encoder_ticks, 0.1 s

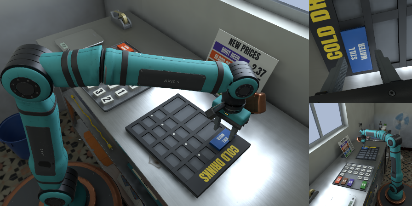R joints 38 4 96 0 81 -41, 562 -392 59, 0 0 -100, -4 100 0, 50. Camera 32 -649 730, 46 54 -70, 76 -65 0
2481,2092,3135,2048,2964,1587,50

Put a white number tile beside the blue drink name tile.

2441,2071,3141,2048,2979,1525,50
